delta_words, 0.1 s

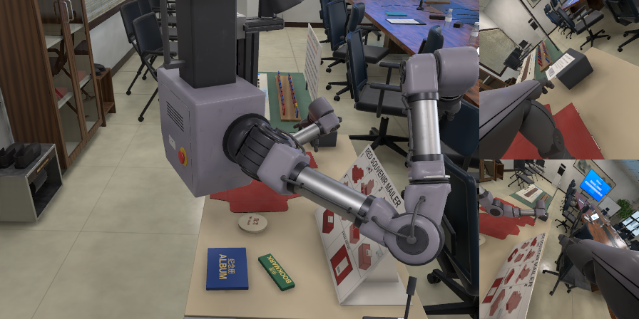R 416 434 905, -2 100 -2, 31 3 95, 30, tips 55 104 74, 30 143 97, 5 153 102, -20 145 97, -45 123 84. L 303 805 1640, -5 100 -1, 6 0 -100, 96, tips 15 38 107, 29 -132 105, 5 -133 105, -19 -133 102, -45 -125 81. Base. Camera 1664, 1 47 88, 100 -1 0

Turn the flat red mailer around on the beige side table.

R right 0 open 1t501500500i500500500r500500500l500500501 L down 7 away 1t500500500i500500500m500500500r500500500l500500500 B500500500
